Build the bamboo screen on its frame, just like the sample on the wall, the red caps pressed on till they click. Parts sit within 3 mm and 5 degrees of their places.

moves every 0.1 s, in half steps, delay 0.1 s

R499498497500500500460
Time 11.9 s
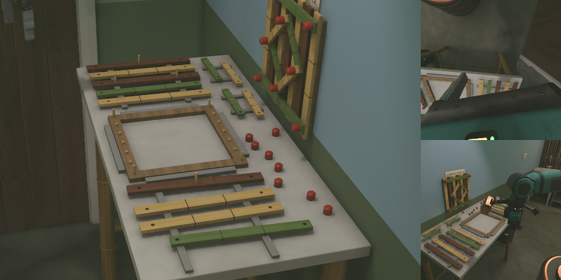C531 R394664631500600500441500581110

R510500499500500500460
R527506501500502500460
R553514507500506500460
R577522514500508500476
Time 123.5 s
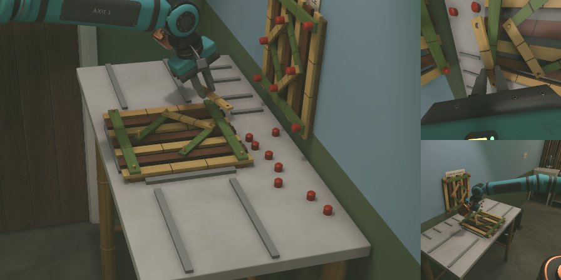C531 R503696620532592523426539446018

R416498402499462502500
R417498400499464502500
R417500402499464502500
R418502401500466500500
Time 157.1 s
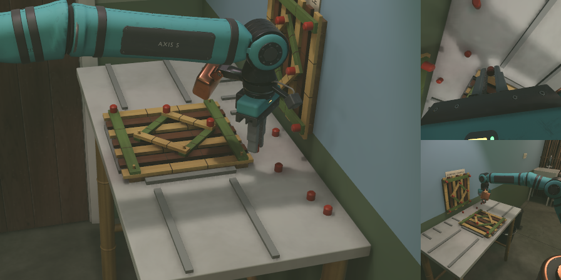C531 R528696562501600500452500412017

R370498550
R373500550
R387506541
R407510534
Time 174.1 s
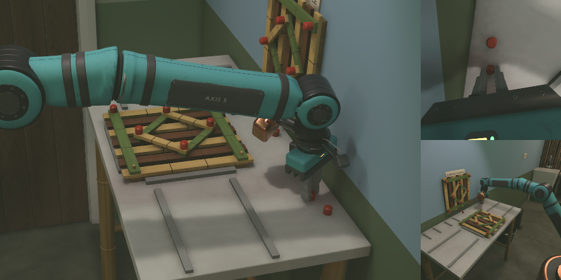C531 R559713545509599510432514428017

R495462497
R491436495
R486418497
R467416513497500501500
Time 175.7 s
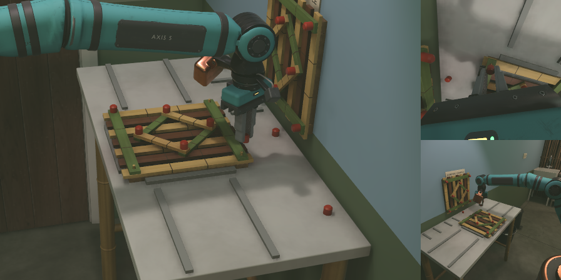C531 R524698574501600500431501427017

hold
hold
hold
R497506501
R496516502499500502500
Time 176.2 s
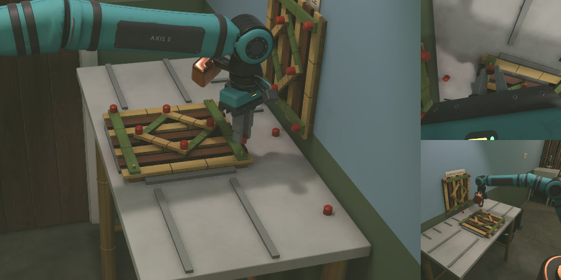C531 R524699575500600501431501427017

R496524502
R496526502
R497522501
R497520501
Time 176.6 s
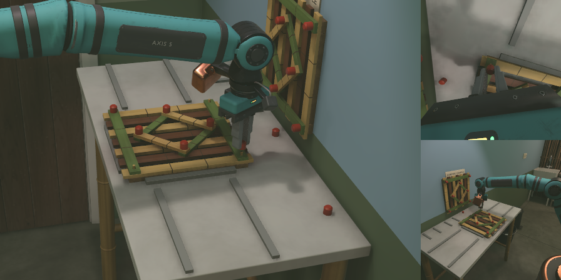C531 R524703575499600500431499427017

R498516499
R498516499
R497514501
R497512501
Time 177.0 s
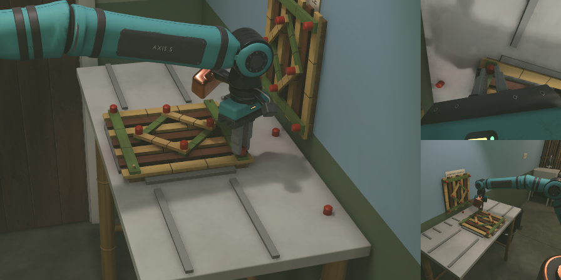C531 R524707575499600500431500427017

R497510501
hold
R497504501
R497498501
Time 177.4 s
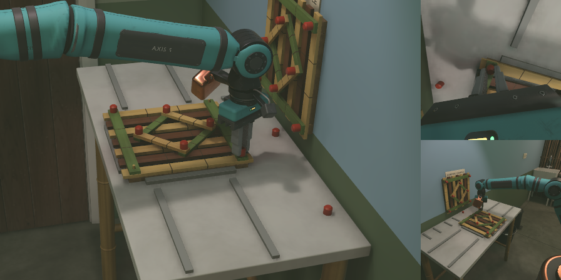C531 R524707575500600500431500427017

hold
hold
hold
R497498501500500500510
R497498501500500500509
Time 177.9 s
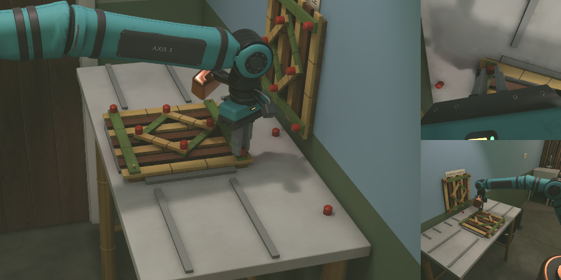C531 R524707575499600500431500427017

hold
hold
R497486501
R497470501
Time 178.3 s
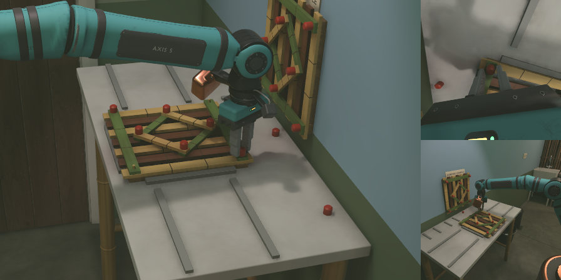C531 R524707575499600500431500427026

R509454489502504497500
R525444468505506496500
R549450443507510492500
R566466420510512490500
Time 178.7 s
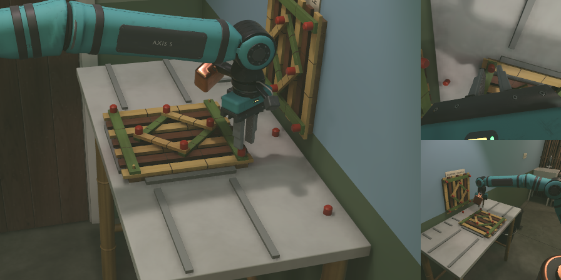C531 R526700572501600502430502429026

R579484409511516488500
R583492402512516486500
R585496403511518485500
R586496402511518485500
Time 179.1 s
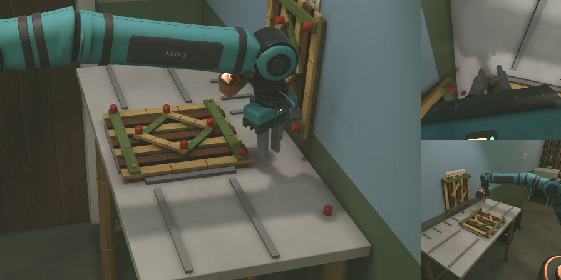C531 R540697557508599508424511436026

R586498402509518484500
R586502402509516484500
R580508412509514484500
R568514426507512488500
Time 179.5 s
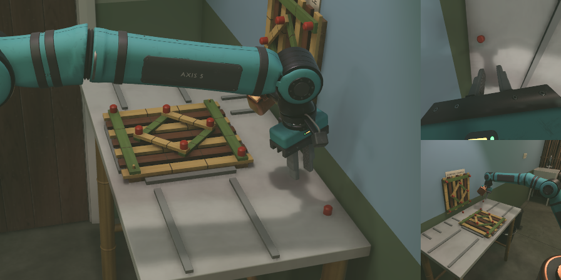C531 R555698540517598513419521445026

R550520448503508490500
R532522472501506494500
R516516488
hold
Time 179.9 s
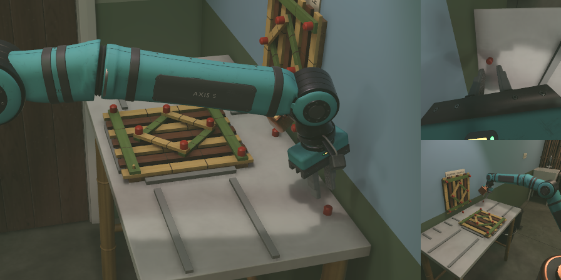C531 R563702531523596514418527449026

R500500500501500498500
hold
hold
hold
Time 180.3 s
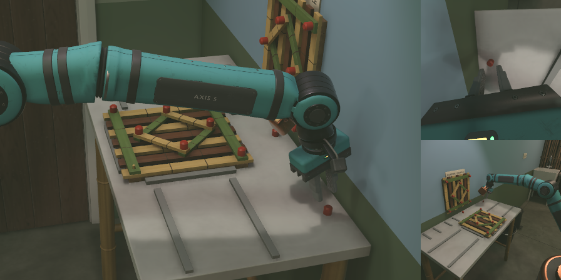C531 R564702531523596515418528450026

R501512503
R504528505
R509544508
R509548508
R509540508
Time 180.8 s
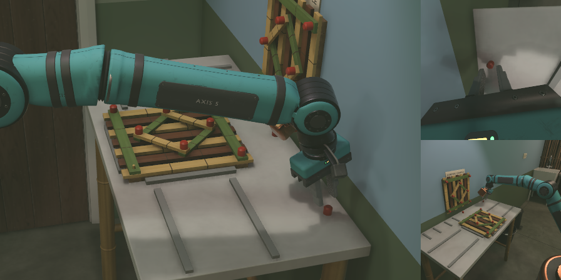C531 R565707531523596515418527450026

R506532506
R502518504
hold
hold
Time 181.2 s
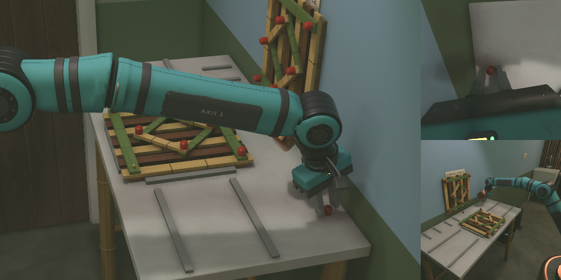C531 R567713532523596515418527450026

hold
R497496501500500500474
hold
hold
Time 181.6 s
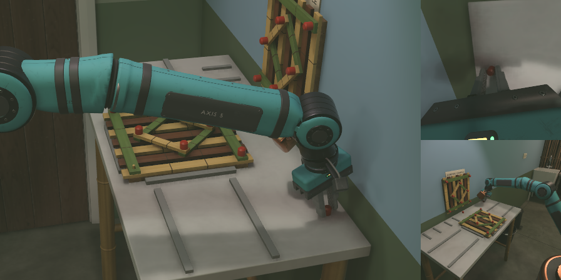C531 R567713532523596515418527450018

hold
R498492499
R493476496
R486448492
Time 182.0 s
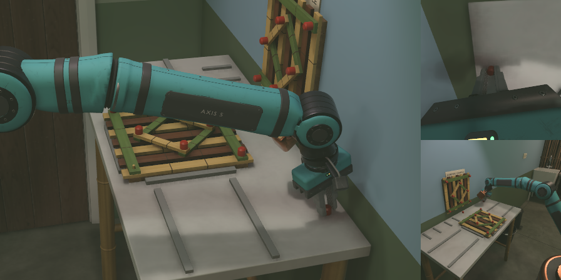C531 R567713532523596515418527450017

R478418490
R458408492499500502500
R427418502498500503500
R397440515494500506500
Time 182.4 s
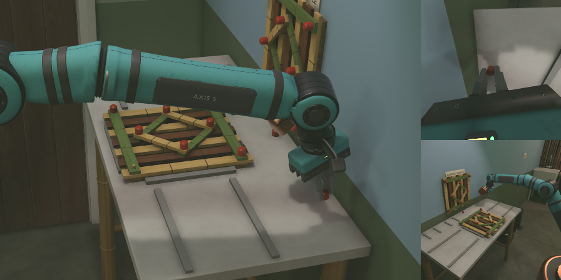C531 R562701531523596514418527450017

R377464527493500508500
R368482533494500510500
R367494535494500510500
R366496537494500510500
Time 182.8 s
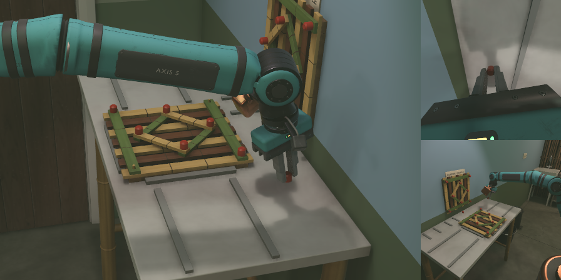C531 R542695535519598511417522449017

R365496539494500510500
R365496536494500510500
R366498537496500511500
R366498537494500510500
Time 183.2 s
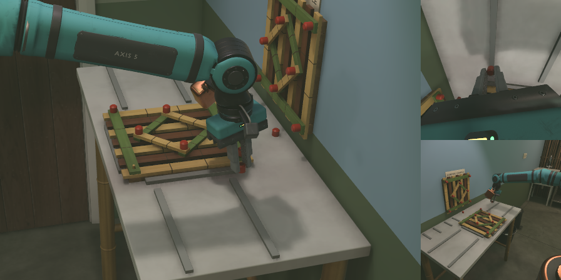C531 R519695542514599507416515448017

R366498537493500512500
R365496536493500512500
R366496537496500511500
R366498537496500511500
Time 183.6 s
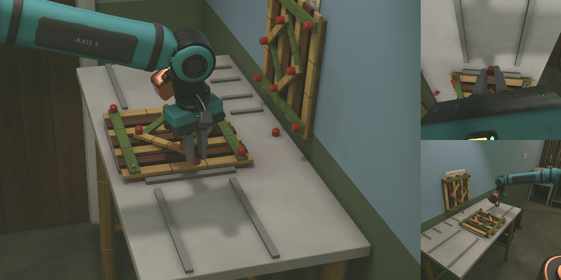C531 R497695548507600504415508448017

R366500537495500509500
R375504535495500509500
R394508529496500507500
R420512524
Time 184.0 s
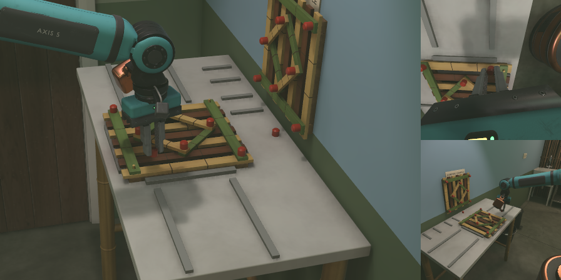C531 R475696555503600501415503448017

R450514515500500504500
R473512508
R487506502
hold
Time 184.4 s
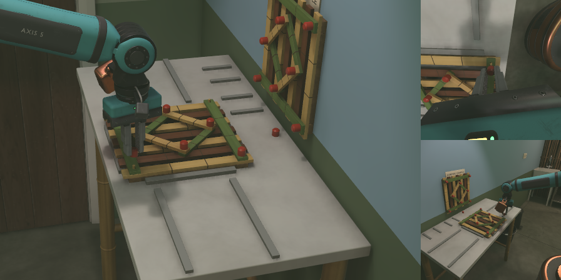C531 R467699557500600500415500448017

hold
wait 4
R500498500
hold
hold
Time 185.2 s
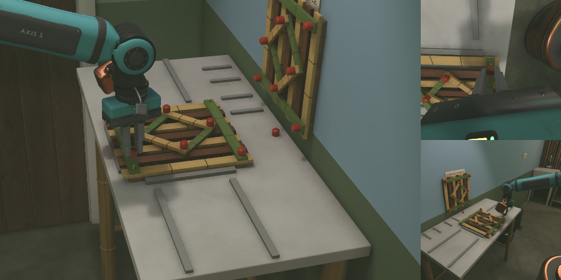C531 R466699557500600500415500448017

R498498499
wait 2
R498506499
R500514500
R500522500
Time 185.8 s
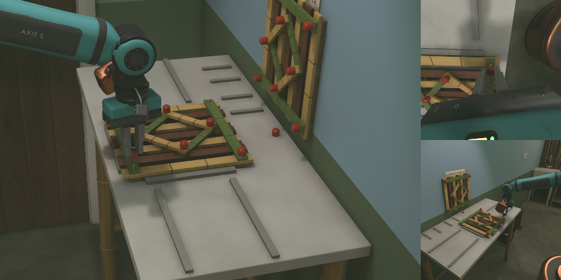C531 R467700557500600500415500448017

R499522502
R497522501
R497520501
R498520499
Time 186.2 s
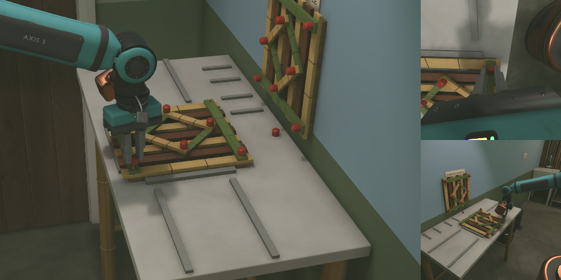C531 R467704557500600500415500448017

R498518499
R498516499
R498512499
R497512501
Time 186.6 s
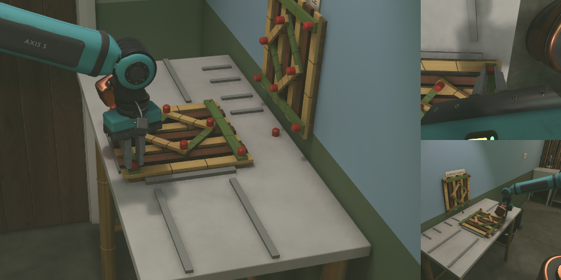C531 R467706557500600500415501448016

R497510501
R497506501
R497500501
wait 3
R498498499
hold
hold
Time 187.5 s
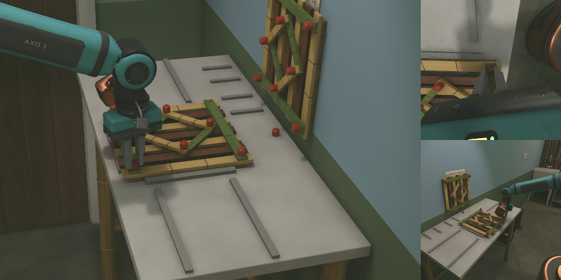C531 R467707557500600500415500448016

hold
R497498501500500500510
R497498501500500500507
hold
R498496499
R498490499
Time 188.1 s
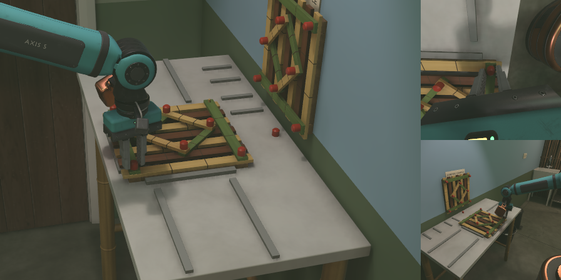C531 R467707557500600500415500448023

R498474499
R509460508502500497500
R534450521508500491500
R565452539516502484500
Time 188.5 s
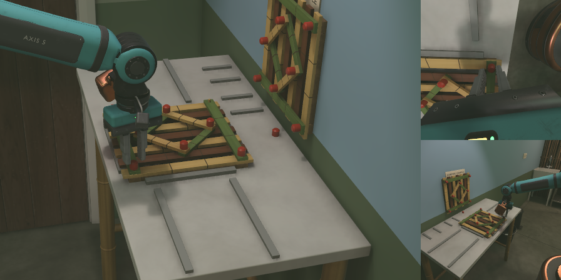C531 R468702558501600501415501448023

R593466555522502478500
R613480564526502474500
R621490571528502470500
R623494572532502468500
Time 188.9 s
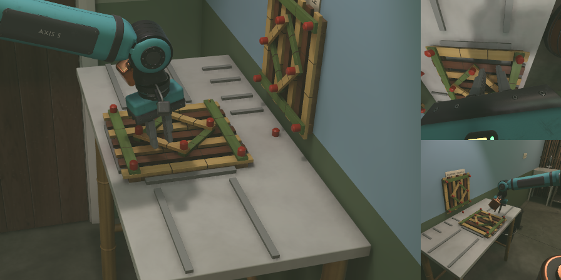C531 R484697567513598513415518450023

R621492571533502466500
R622492569534502464500
R620492568534504464500
R621492571534504464500
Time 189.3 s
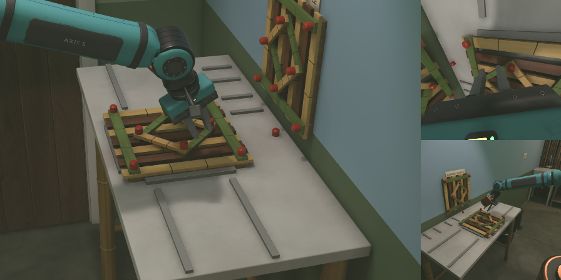C531 R505697579531590531420542457023

R620494573533504466500
R619500574533502466500
R616510575532502468500
R606518572529502468500
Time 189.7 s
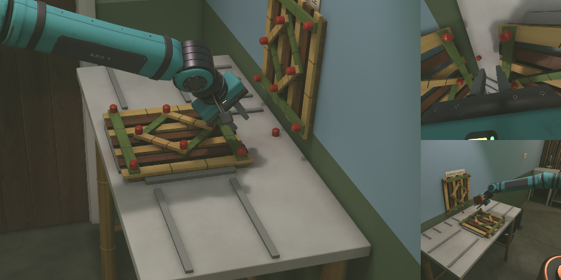C531 R526697591548575546430564469023

R588524564524502474500
R565524551518502480500
R541520537512502486500
R522514522
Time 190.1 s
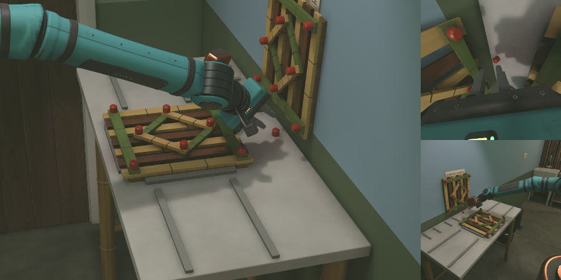C531 R541701601557561554439576479023

R509504512
hold
R499498502501500498500
hold
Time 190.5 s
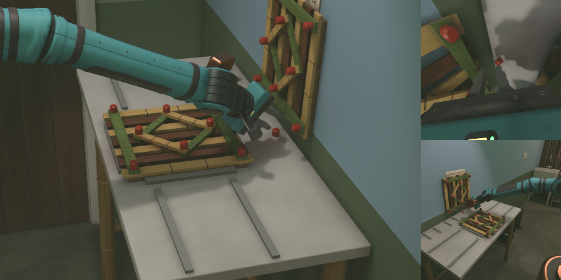C531 R543703603559559555441578480023

hold
R497496501
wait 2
R497496501
R497494501
hold
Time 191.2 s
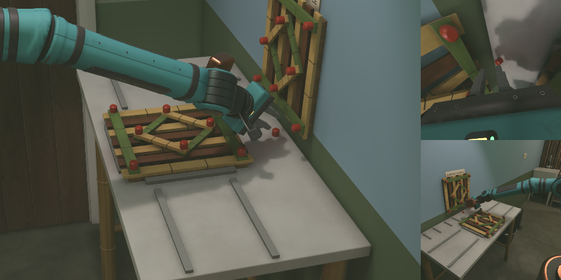C531 R543703603559558555441578481023

hold
hold
R497498501500500500477
hold
hold
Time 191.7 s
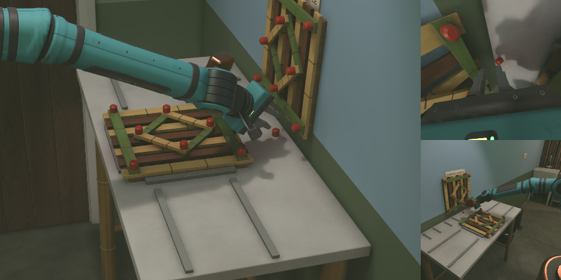C531 R543702603559558555441578481015

hold
hold
R505502507
R513510517
R521518524
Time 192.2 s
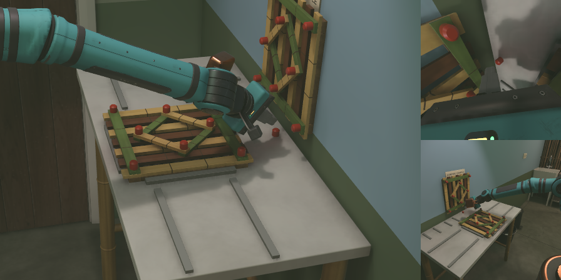C531 R544703604559558555441578481000

R525522528
R523522524
R521520524
R515512518
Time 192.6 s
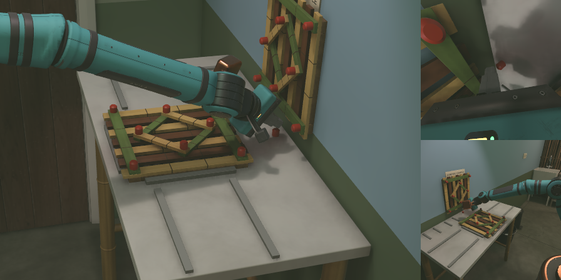C531 R548707608559559555441578481000

R511510513
R503506506
R498504503
R491500500498498503500
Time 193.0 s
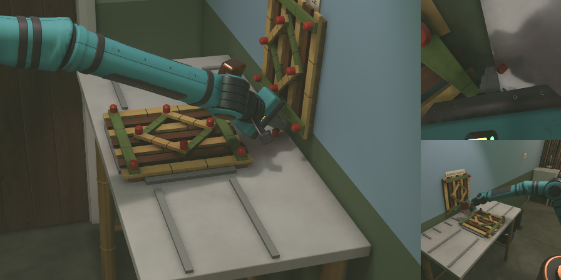C531 R550709610559559555441578481000

R483500497495496509500
R480498495492496514500
R478498494489496515500
R480502495489496515500
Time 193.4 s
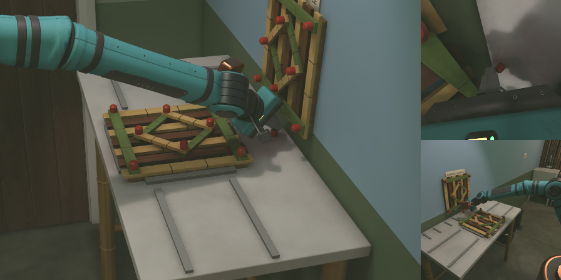C531 R548710610555563555437574477000

R481506496489496515500
R483508497489496515500
R481508496488496516500
R480506495488496516500
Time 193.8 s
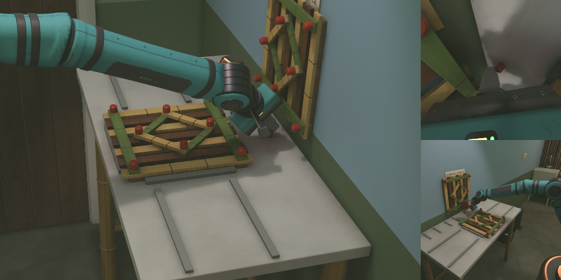C531 R545710609548571552432567472000

R475506495488496516500
R477506496490496513500
R477506496492498509500
R478504494
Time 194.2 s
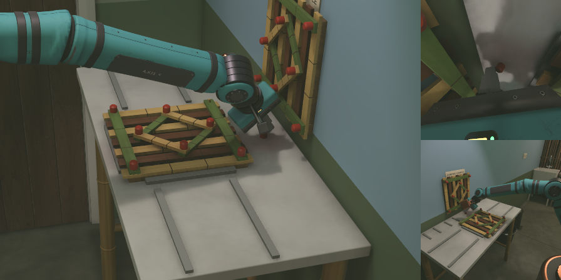C531 R542711608541577548427560466000

R476500493
R476492493
R476494493
R486496497
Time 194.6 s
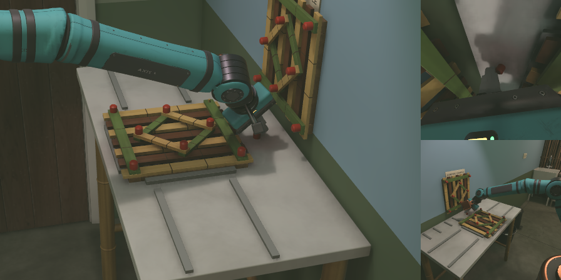C531 R538711607540579547426558465000

R495496502
hold
R501494503
hold
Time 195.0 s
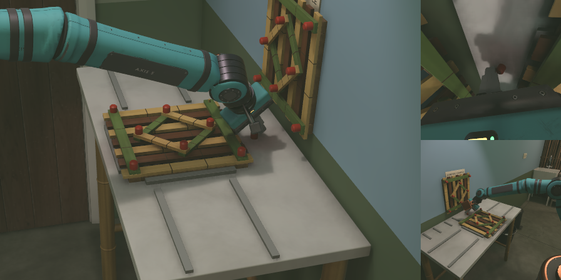C531 R537711607540579547426558465000

hold
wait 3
R491484492
R484470484
R476456473496500502500
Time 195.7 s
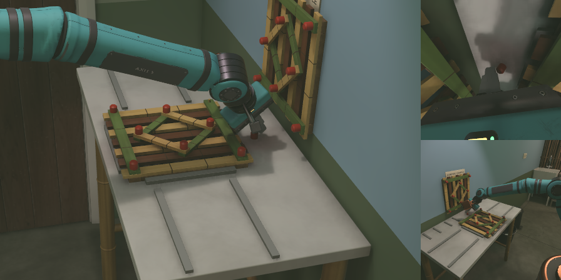C531 R537710606540579547426558465000

R474452469488498505500
R475460472478496510500
R478468478469496514500
R482478492462496518500
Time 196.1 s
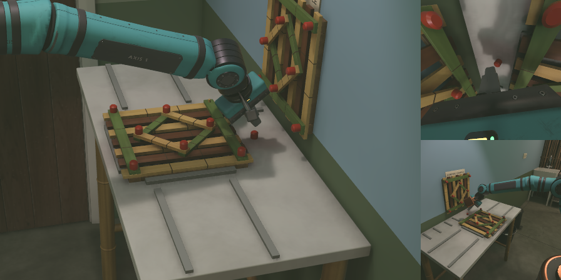C531 R533703602536584542425552460000

R484486505461498517500
R489496512463498516500
R492502514470498513500
R496504511479498509500
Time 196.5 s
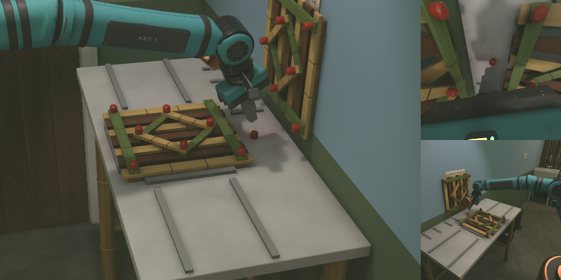C531 R531701602527594523421535449000

R497504505487500506500
R497502501494500503500
hold
hold
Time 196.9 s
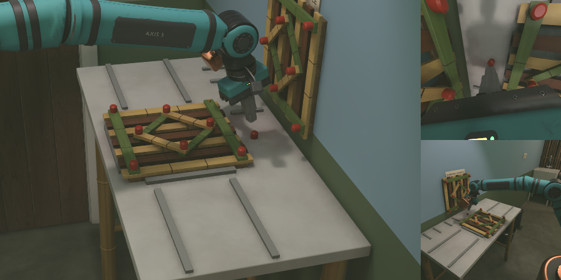C531 R531702603523596515420528447000

hold
hold
hold
R499498502
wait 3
R498498499500500500526
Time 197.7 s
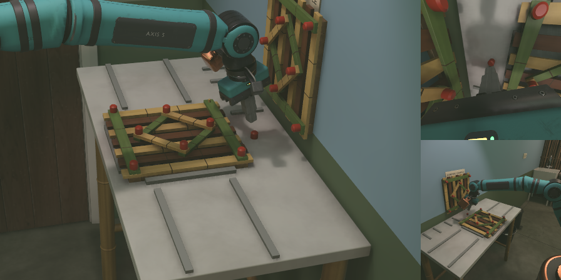C531 R531702603523596515420527446000

hold
hold
hold
R497498501
R501512503
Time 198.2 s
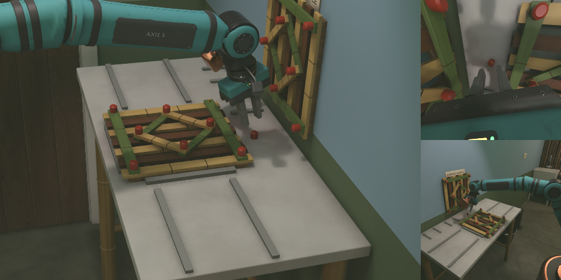C531 R531703603523596515420527446026

R504528505
R508542507
R509546508
R508542507
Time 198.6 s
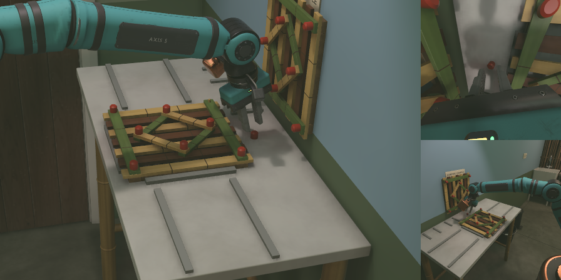C531 R532708604523596515420527446026

R506532506
R502520504
hold
hold
